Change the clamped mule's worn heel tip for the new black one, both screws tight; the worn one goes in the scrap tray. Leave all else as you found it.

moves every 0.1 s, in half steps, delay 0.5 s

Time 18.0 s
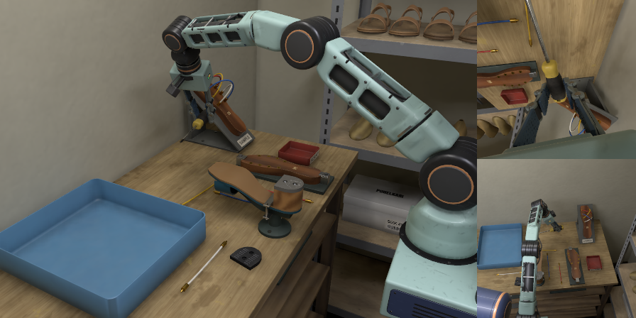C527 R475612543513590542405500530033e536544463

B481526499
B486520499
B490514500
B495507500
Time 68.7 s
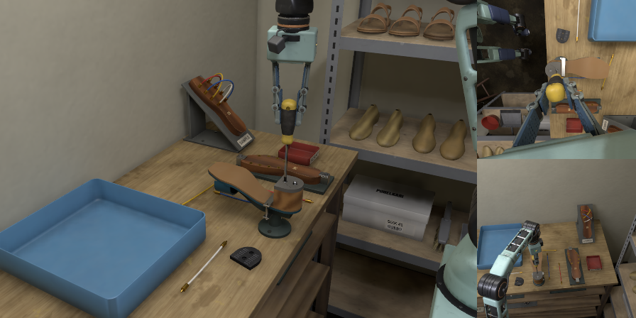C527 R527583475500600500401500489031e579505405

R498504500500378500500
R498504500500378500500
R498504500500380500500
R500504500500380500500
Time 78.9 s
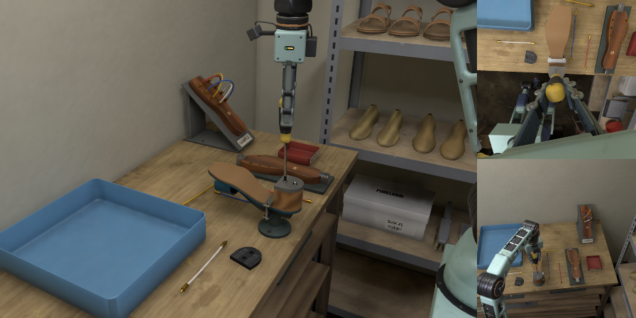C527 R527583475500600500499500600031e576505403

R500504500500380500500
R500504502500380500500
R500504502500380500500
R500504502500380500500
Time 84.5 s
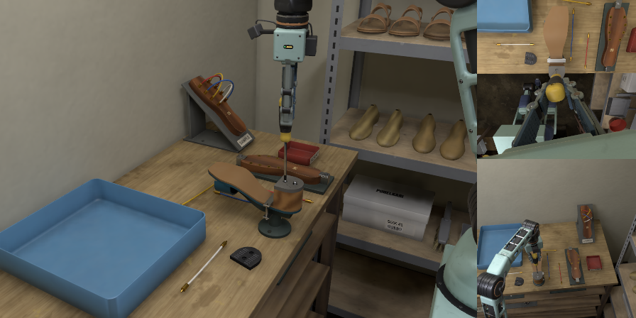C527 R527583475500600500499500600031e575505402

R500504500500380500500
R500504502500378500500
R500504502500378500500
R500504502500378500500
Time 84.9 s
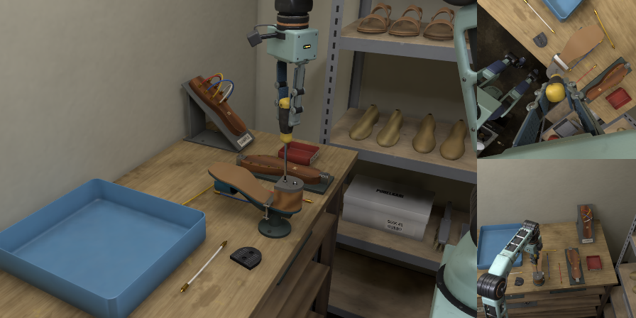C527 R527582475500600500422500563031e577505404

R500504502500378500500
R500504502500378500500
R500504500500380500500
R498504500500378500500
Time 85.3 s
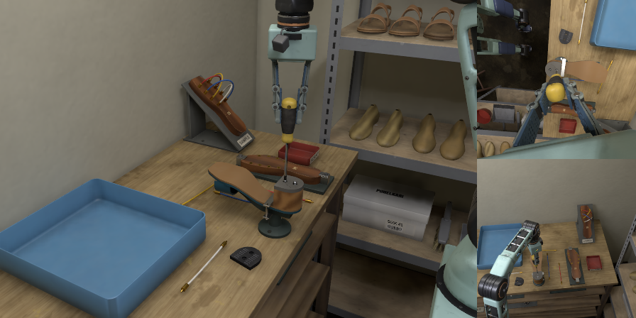C527 R527582475500600500402500478031e579505405

R498504502500378500500
R498504502500378500500
R500504500500378500500
R500504500500380500500
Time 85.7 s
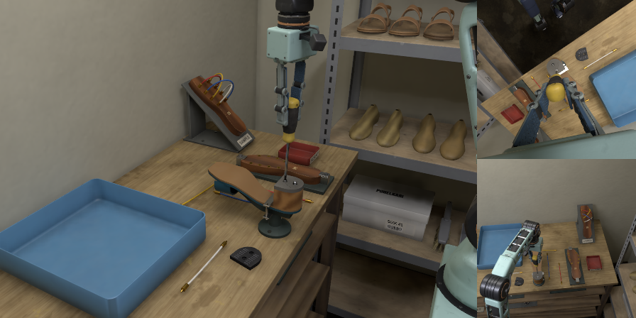C527 R527582475500600500446500416031e580505406

R500504500500380500500
R498504500498378500500
R498502500498378500500
R500500500500386500500
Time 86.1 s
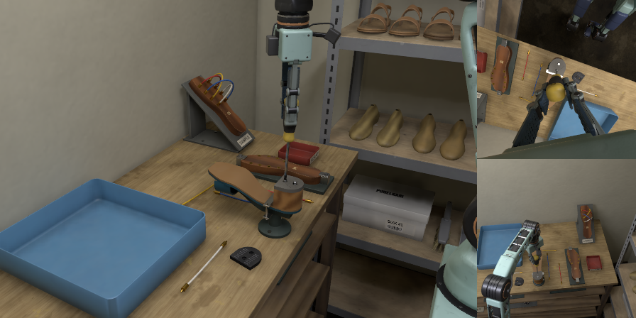C527 R527582475500600500543500410031e582505407

R500492500500428500500
R500486500500482500500
R500488500500546500500
R500496500500596500500
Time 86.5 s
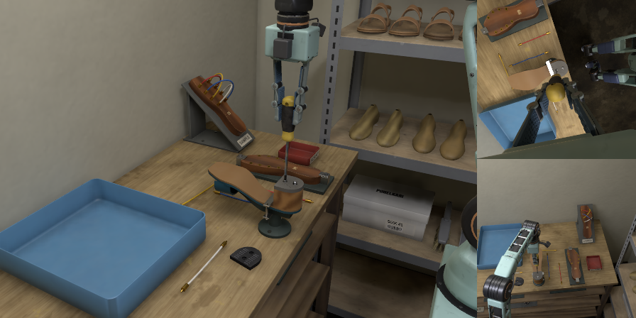C527 R527582475500600500594500467031e583505408

R500500500500616500500
R502500500502620500500
R502500500502618500500
R502500498500620500500
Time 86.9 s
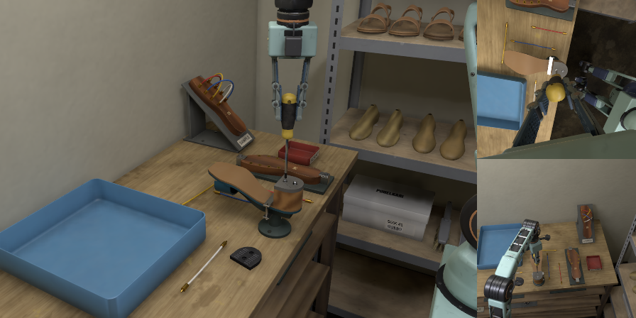C527 R527580475500600500596500473031e583505408

R500500500500618500500
R500500500500618500500
R500500498500620500500
R500500498502620500500
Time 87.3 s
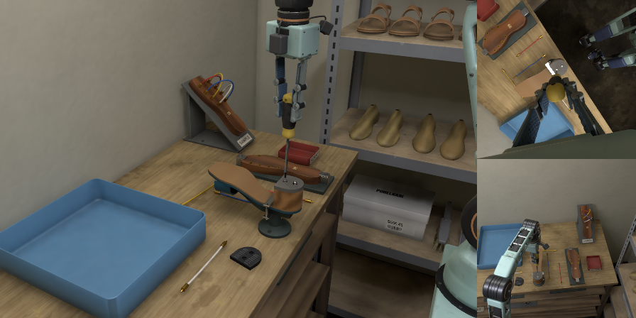C527 R527580475500600500549500413031e582504407

R500500498502620500500
R500500500500620500500
R498500500500620500500
R498500500500620500500
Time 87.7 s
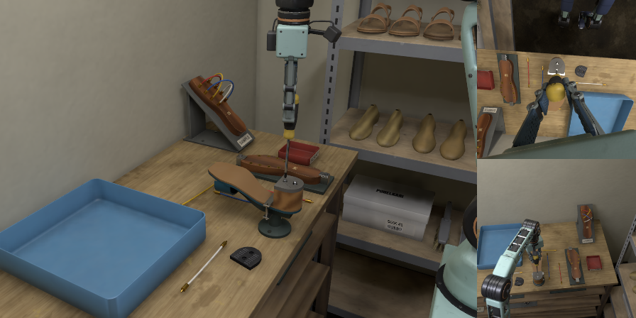C527 R527581475500600500453500412031e581505406

R498500498502620500500
R500500500502620500500
R500500500500620500500e486500492
R500500500500618500500
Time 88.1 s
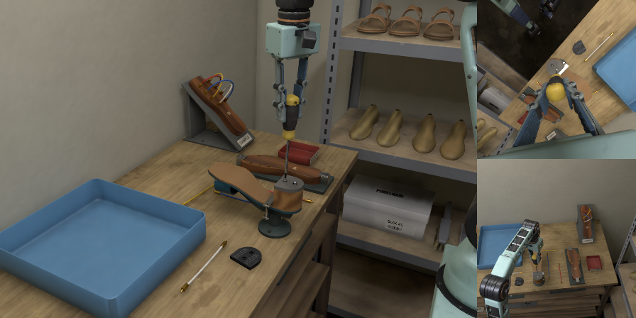C527 R527581475500600500402500482031e580505405

R498500500502620500500
R500500502502622500500
R500500502502620500500
R500500500500612500500
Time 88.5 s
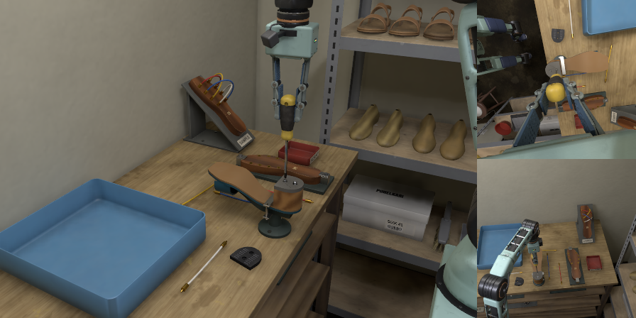C527 R527581475500600500418500557031e578505404

R498500500500568500500
R500500500500526500500
hold
hold
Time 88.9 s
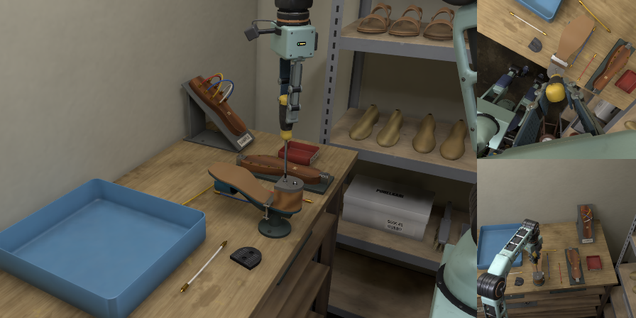C527 R527581475500600500504500600031e576505403

R500506500
R500512500500492500500
R500510500500450500500
R502504500500406500500
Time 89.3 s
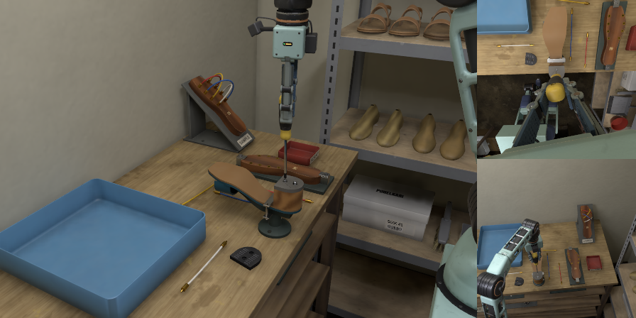C527 R527581475500600500524500597031e575505402

R500504500500384500500
R500504500500382500500
R500504500500382500500
R502504500500382500500
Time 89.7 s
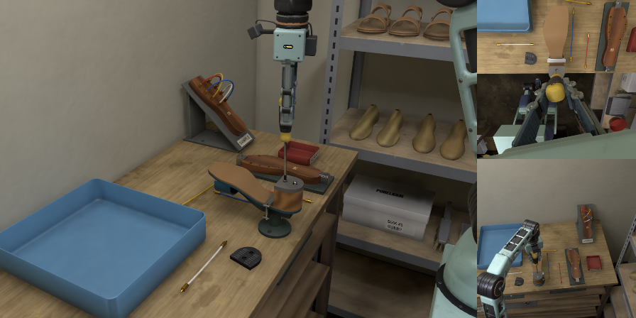C527 R527582475500600500510500600031e575505403

R502504500500380500500
R500504502500380500500
R500504502500380500500
R500504502500380500500
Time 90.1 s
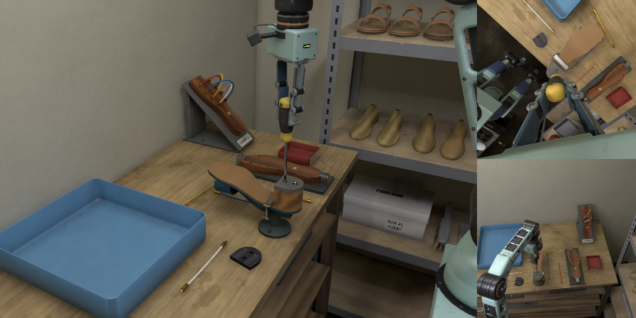C527 R527582475500600500430500572031e578505404

R500504500500380500500
R500504500500380500500
R500504502500380500500
R500504502500380500500
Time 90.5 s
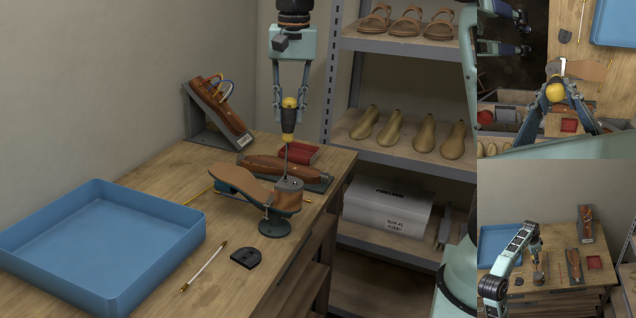C527 R527582475500600500402500481031e579504405

R500504502500382500500
R500504500500380498500
R500504500500382498500
R500504500500390500500
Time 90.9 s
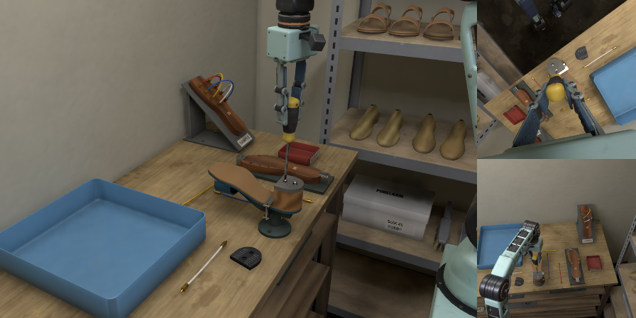C527 R527582475500600500453500412031e581504406

R500504500500430500500
R500504500500472500500
hold
hold
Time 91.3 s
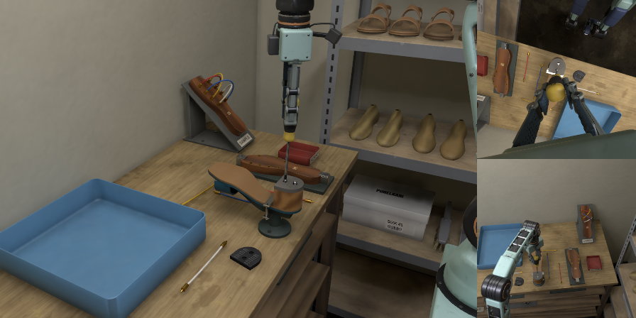C527 R527582475500600500528500404031e582504407

R498504502500462500500
R498500502500424500500
R498494500500420500500
R500488500500432500500
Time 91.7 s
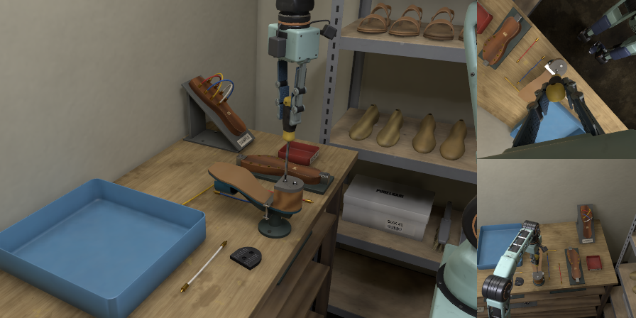C527 R527582475500600500556501417031e582504407

R500488500500458500500
R498490502500482500500
R492488506502500502500
R482484512504516504500
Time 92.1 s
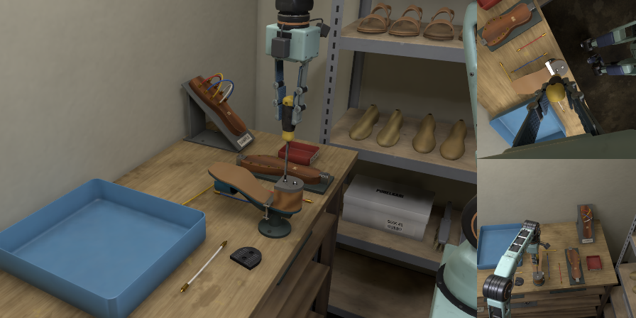C527 R527581475500600500588500452031e583504408

R455488527508536506500
R431498545512552510500
R417510554514560514500
R413514556514562516500
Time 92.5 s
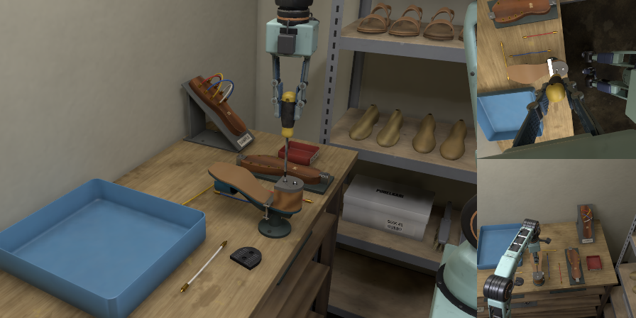C527 R526579476499600501593501464031e583504408

R411516556514562518500
R409516558514564520500
R409516558511562524500
R411516558511562526500
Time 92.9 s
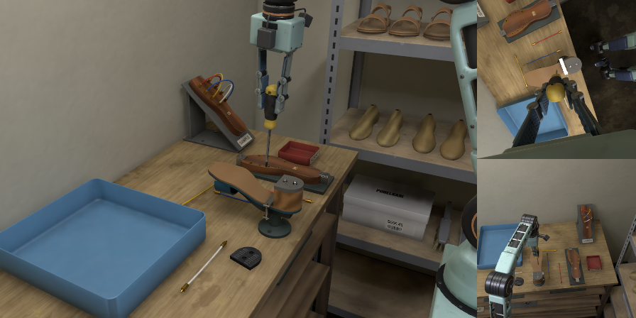C527 R511579485493599510571512430031e576507412

R411516558509562528500e438544515
R411514556509560528500e436550517
R409514558507558530500e440554521
R411514558507558534500
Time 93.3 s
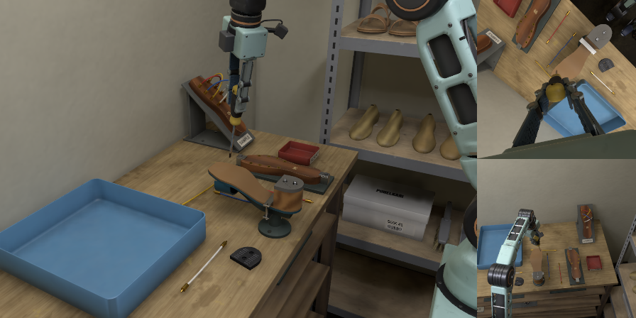C527 R491582498486596523529526408031e564514418

R413518558505558536500
R417526554505554534500
R431546547503546532500
R443568537503542530500
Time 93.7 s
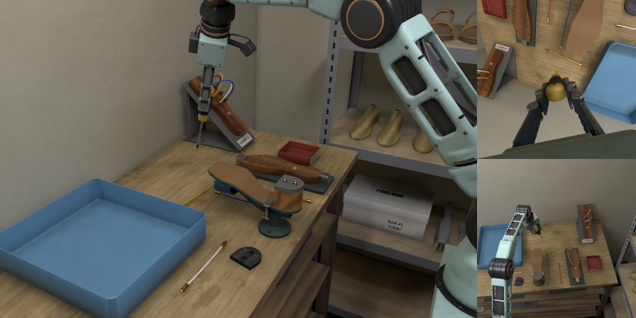C527 R474585508481592534486531406031e550526423

R455582531501536528500
R461592525501532526500
R465598525501532526500
R465596523499530526507
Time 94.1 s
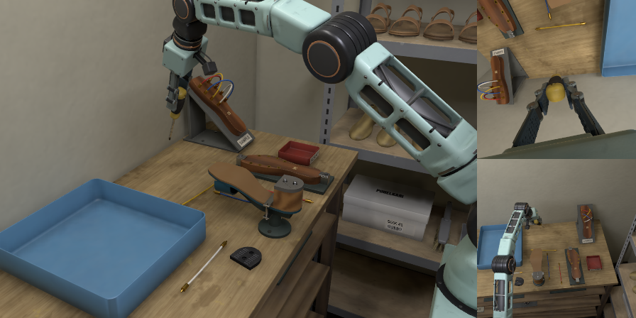C527 R457592519475586545444525421031e538541429

R470586521500526522500
R476572517502520518500
R486550510502512512500
R496528504
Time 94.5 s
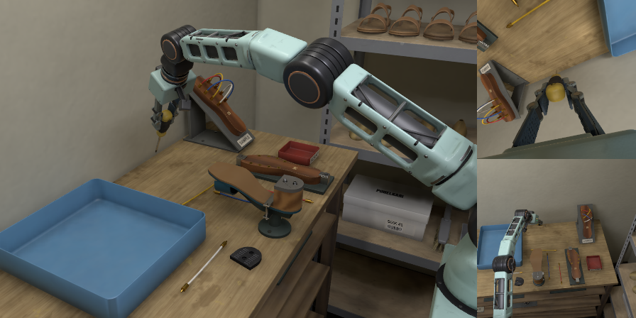C527 R447614526471580553420510441031e532551429

R502514500
R502510500
hold
R500506500
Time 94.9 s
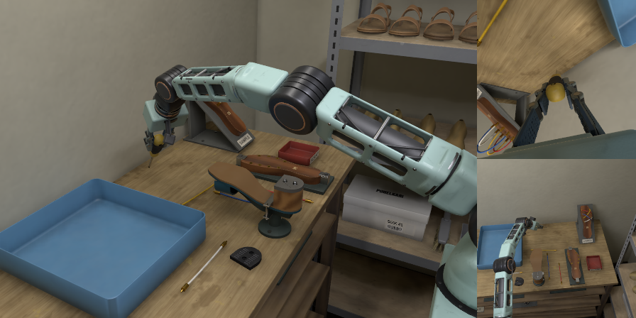C527 R442628529469576557412500452031e527561430

hold
hold
R504508496496500498500
R508516488492502496500
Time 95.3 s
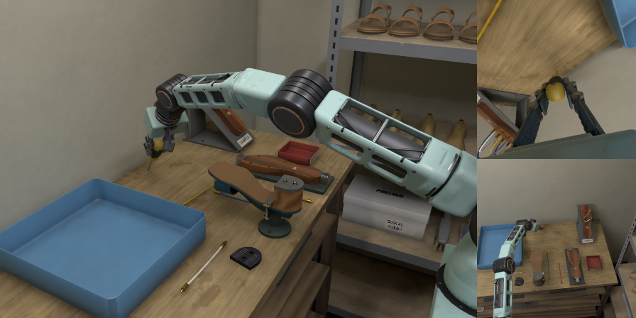C527 R442629529469576557412500452031e527562430

R512528480488502494500
R515536472486500492500
R517544470486500492500
R517546472486500492500
R517550474484500492500
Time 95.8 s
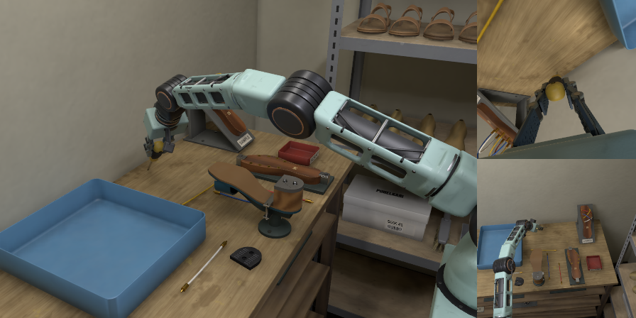C527 R443631528470578555412500452031e527562430

R512550478484500494500
R510548482488500494500
R506546484490500494500
R504538490
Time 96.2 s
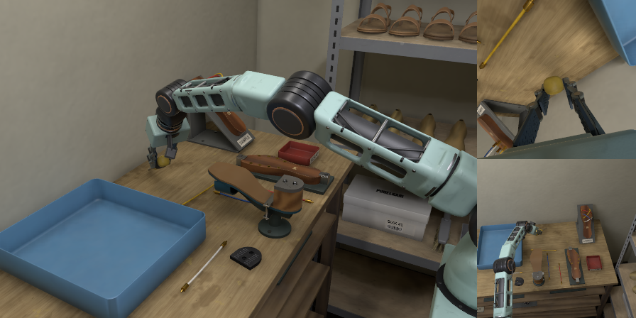C527 R446640522475584547412500452031e527563430

R504528494496500500500
R504518496
R502510498500500500525
hold
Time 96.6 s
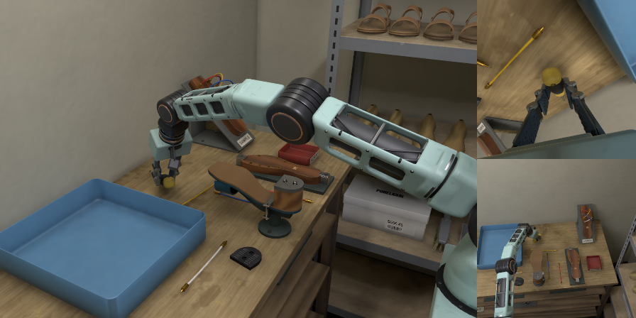C527 R448649518479589540412500452031e527568433

hold
hold
R498504500
hold
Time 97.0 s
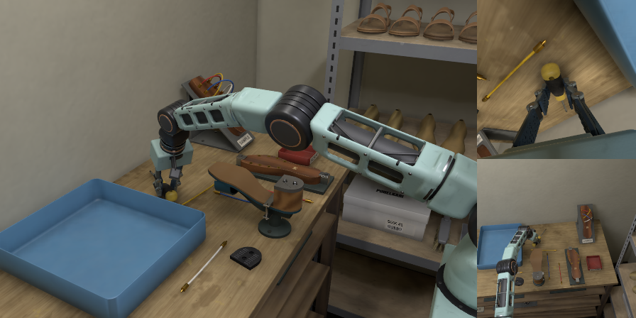C527 R449654517479590538412500452033e526569433

hold
hold
R500496500
R500486500500500500490
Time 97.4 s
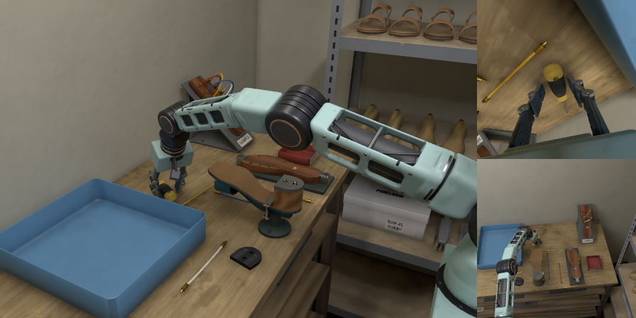C527 R449655517479590538412500452056e526570433

R502466498500498498461
R506446496498498498500
R510426494496496496500
R516412492496492494500
R522406488496492494500
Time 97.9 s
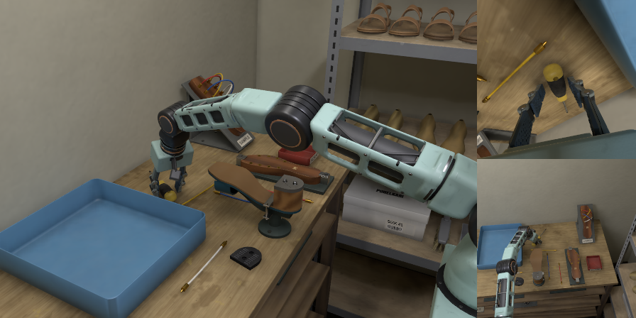C527 R449654517479590538412500452056e527569433

R528410485494492492500
R540422479494490492500
R555442471492488490500
R573460460490486490500
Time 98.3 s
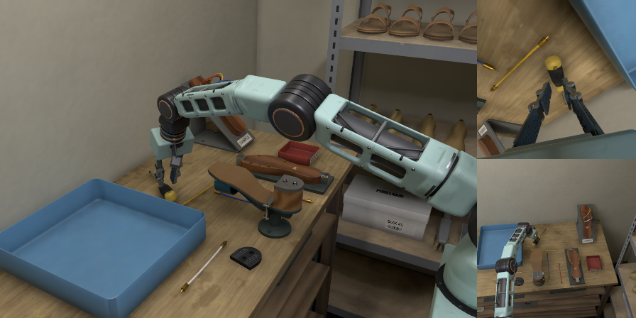C527 R451639515480591536414502449017e529560432

R585478454490484490500
R591488450490484488500e545424463
R591488448490484488500e545434465
R593490448488484488500
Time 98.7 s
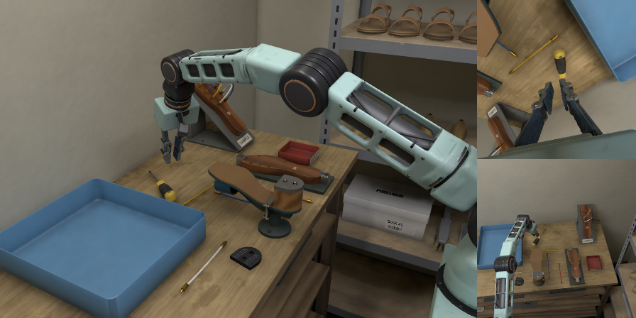C527 R459623512483593532418504444017e535546429

R595490448488484488500
R595490450488484490500
R593488450488482490500
R593488450488482490500
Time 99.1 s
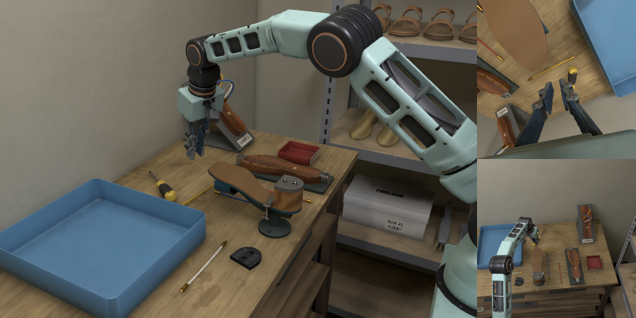C527 R477618502487596524425506434017e545528421

R593490448488484490500
R593490450488484490500
R593488452488484490500
R585488456488486492500
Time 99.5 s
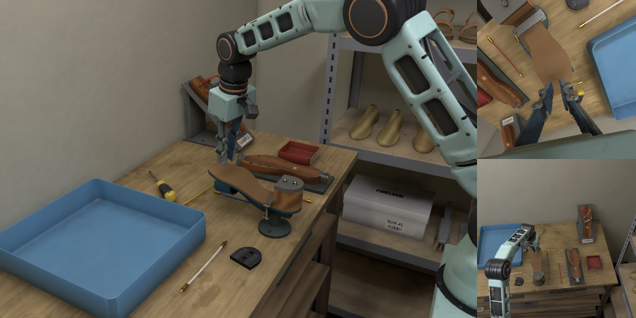C527 R497616491491598515435505425017e558517416

R573490462490488492500
R553494473492490494500
R530498485494494496500
R514500494
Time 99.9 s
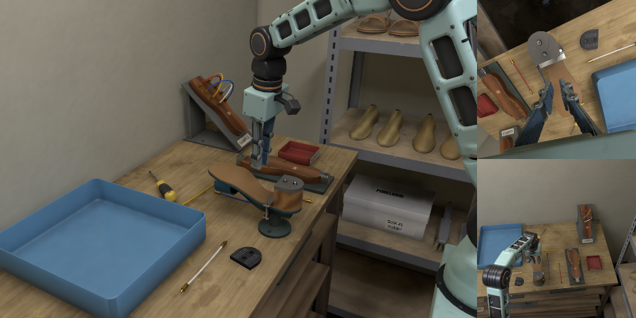C527 R520613478496600506447503415017e571508410

hold
hold
hold
R498514502
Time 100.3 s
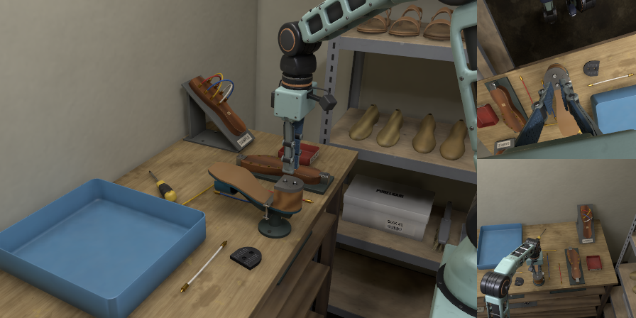C527 R531612472499600501453500412017e578505407

R498528502
R500538502
R500538502
R500528500
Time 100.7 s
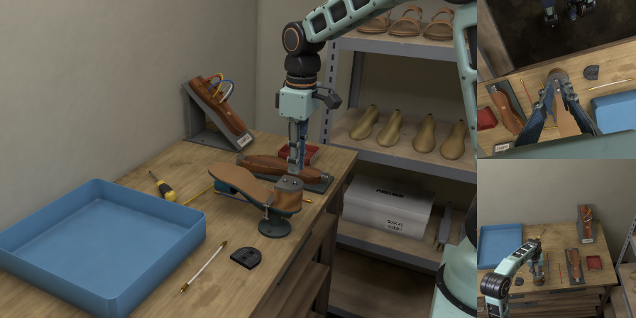C527 R532612472500600500453500412017e578505407

R500516500
hold
hold
R500504500500500500491
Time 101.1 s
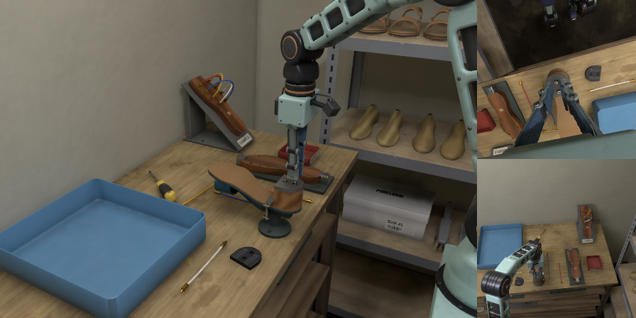C527 R532618472500600499453500412017e575507409

R500504500500500500491
R500504500500500498492
R498504500500500498491
hold
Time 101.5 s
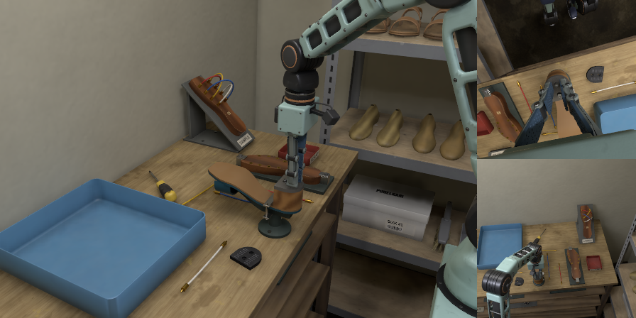C527 R532620472500600500453500412017e575507410

hold
hold
hold
hold
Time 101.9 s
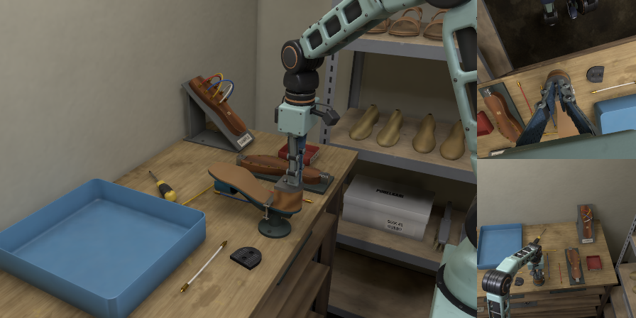C527 R532621472500600500453500412009e575507409

hold
R500498502
R500490502
R500478500
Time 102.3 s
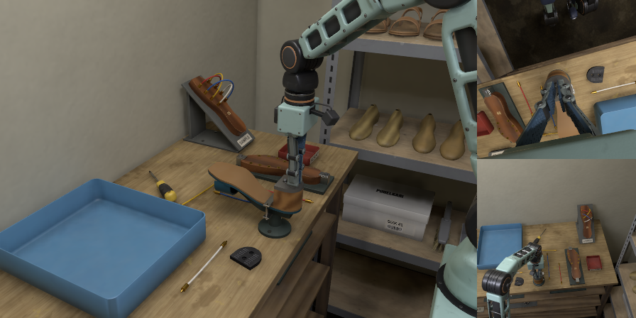C527 R532621472500600500453500412008e575507410

R500470500500498500500
R496476498500494500500
R490484494500486500500
R478486484500472500500
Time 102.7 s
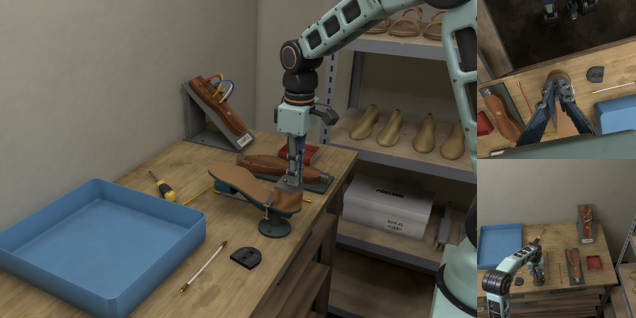C527 R532620472501600500453500412007e575507409

R469488473500460500500
R459496463500448500500
R451506457498440500500
R447516455498438500500
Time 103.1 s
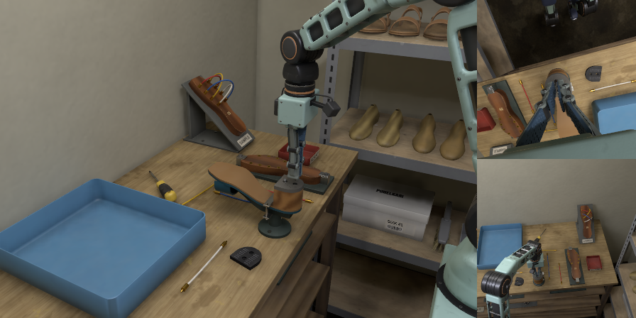C527 R531615472501600500458500409007e577506408

R449524457498440502500
R457542463500442502500
R465560469500442500500
R469580473500444500500
